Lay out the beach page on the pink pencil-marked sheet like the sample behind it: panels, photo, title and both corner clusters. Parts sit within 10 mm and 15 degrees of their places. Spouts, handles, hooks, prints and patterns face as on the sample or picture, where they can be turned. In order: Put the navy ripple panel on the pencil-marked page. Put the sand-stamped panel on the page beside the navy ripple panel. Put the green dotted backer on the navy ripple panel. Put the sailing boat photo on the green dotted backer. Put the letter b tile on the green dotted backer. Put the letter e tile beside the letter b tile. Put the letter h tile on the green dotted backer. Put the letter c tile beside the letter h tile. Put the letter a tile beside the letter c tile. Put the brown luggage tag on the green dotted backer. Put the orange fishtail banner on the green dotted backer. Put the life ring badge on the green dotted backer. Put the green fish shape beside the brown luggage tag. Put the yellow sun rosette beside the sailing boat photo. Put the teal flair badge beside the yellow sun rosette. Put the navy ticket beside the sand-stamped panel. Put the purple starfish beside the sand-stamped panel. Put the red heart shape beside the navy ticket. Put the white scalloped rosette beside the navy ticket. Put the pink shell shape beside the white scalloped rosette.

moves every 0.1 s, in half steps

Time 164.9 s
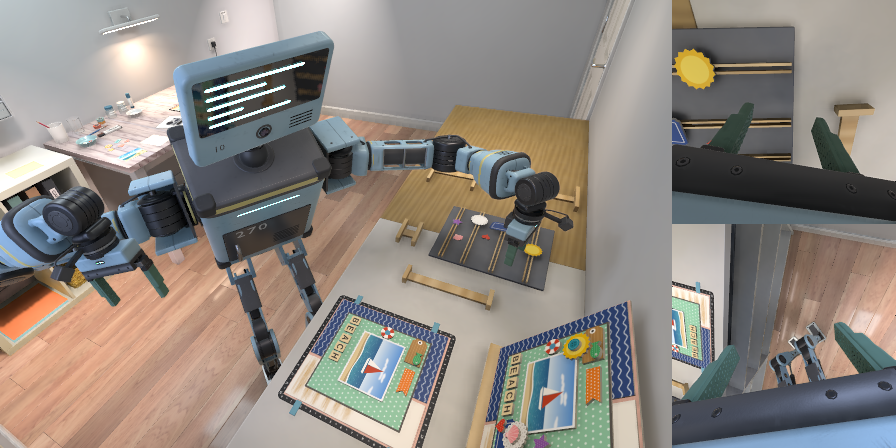C538 R388643376522597486403523504110e310628393 L612682434499600499434499425068e575638501

L595518580501454498500
L591518578501456498500
L581518567501460498500
L560514550501472498500
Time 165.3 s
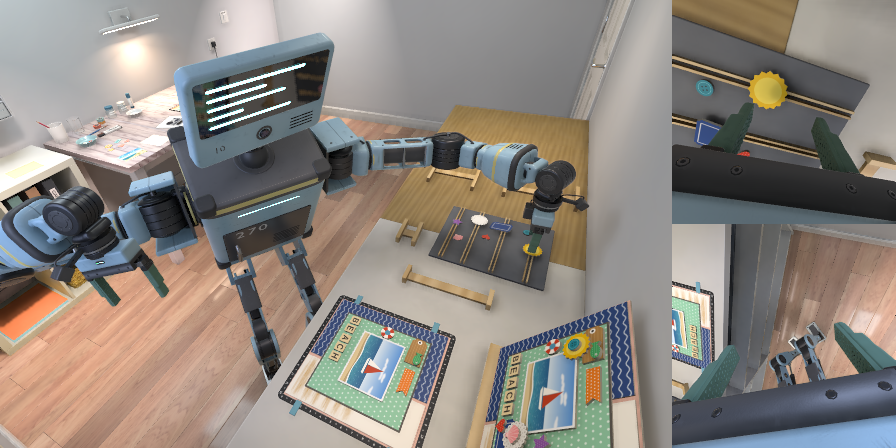C538 R388643376522597486403523504110e310628393 L631686450500600499461499408068e575638504

L538510533500482500500
L518504514500492500500
hold
L499500497
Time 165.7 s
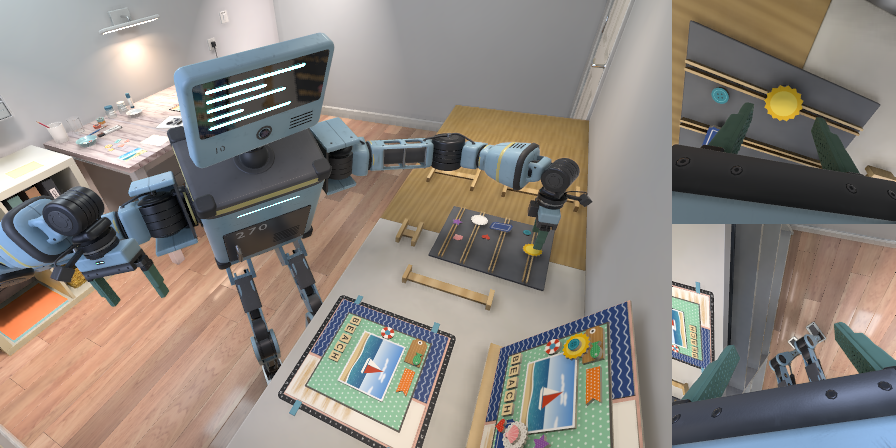C538 R388643376522597486403522504110e310628393 L634686453500600499466499406068e575638503

hold
L500502500
L500512500
L500522500
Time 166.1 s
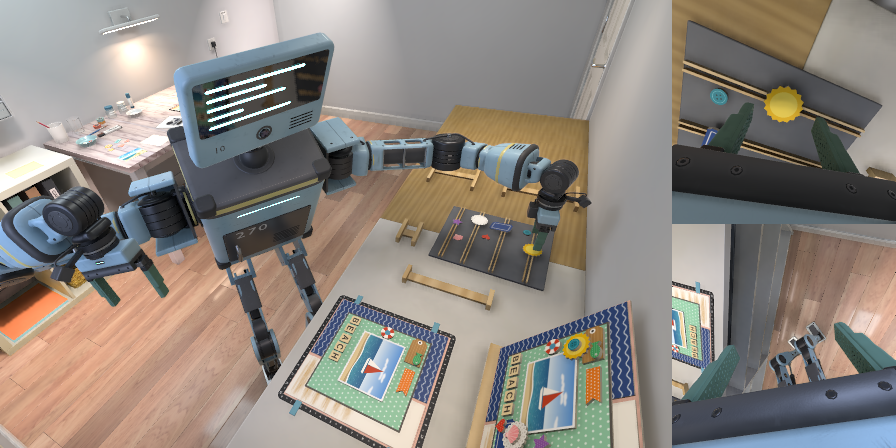C538 R388643376522597486403522504110e310628393 L634688453500600499466499406068e575638503

L498530499
L498534499
L500528500
L500522500
